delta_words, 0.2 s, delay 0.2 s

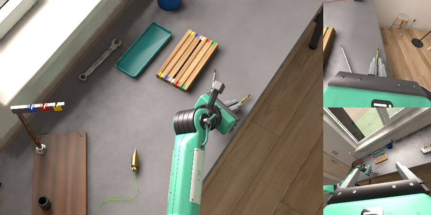R 463 971 730, -88 36 30, 44 38 82, 110. L 145 1315 676, 59 60 54, 68 -1 -74, 3. Camera 1335, -4 89 46, 100 4 0

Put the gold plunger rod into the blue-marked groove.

R right 0 tipaway 0 L left 28 up 43 away 39 ccw 3 close 3
